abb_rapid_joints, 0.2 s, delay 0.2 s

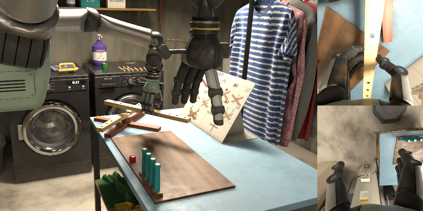R joints -14 133 25 125 -67 36 57, 415 -336 379, 0 0 -100, 0 100 0, 126, tips 0 -75 145, 23 74 147, 0 74 147, -23 74 147. L joints 93 46 -111 70 -73 8 -35, 598 408 128, -1 0 -100, 86 51 -1, 24, tips 0 22 144, 23 -20 147, 0 -20 147, -23 -20 146. Torso joints 801. Base. Camera 82 -922 580, 36 89 -29, 93 -37 2
T_ROB_R: MoveAbsJ [-14.1,132.8,24.5,125.0,-66.8,35.6,57.5], vmax, fine, tool0;
T_ROB_R: g_MoveTo 126.1;
T_ROB_R: Set_thumb [0.0,-75.3,145.1];
T_ROB_R: Set_index [23.0,73.6,146.7];
T_ROB_R: Set_middle [0.0,73.6,146.7];
T_ROB_R: Set_ring [-23.0,73.6,146.7];
T_ROB_L: MoveAbsJ [92.7,46.5,-110.7,69.8,-73.3,8.0,-35.0], vmax, fine, tool0;
T_ROB_L: g_MoveTo 24.0;
T_ROB_L: Set_thumb [0.0,21.7,143.8];
T_ROB_L: Set_index [23.0,-20.3,146.5];
T_ROB_L: Set_middle [0.0,-20.0,146.8];
T_ROB_L: Set_ring [-23.0,-19.8,146.3];
Set_torso [801.3];
Set_base [0.0,0.0,0.0];

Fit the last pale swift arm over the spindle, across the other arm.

T_ROB_R: MoveAbsJ [-14.1,132.9,24.6,125.0,-66.9,35.6,57.4], vmax, fine, tool0;
T_ROB_L: MoveAbsJ [93.6,53.8,-113.9,64.4,-72.1,10.5,-36.2], vmax, fine, tool0;
T_ROB_L: g_MoveTo 9.3;
T_ROB_L: Set_thumb [0.0,-2.2,132.9];
T_ROB_L: Set_index [23.0,-6.3,141.6];
T_ROB_L: Set_middle [0.0,-5.0,141.8];
T_ROB_L: Set_ring [-23.0,-5.9,141.4];
Set_base [0.1,-0.1,0.0];
